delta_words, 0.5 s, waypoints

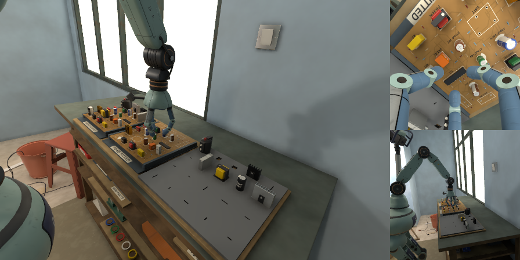R -110 298 612, -2 100 -1, 41 2 91, 39, tips 0 -27 147, 24 14 147, -24 14 147. Base. Camera 1197, 4 42 91, 100 -9 0

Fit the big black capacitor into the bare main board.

R right 171 near 113 ccw 26 tipright 1 open 1t500499500i500501500m500501500 B500500500
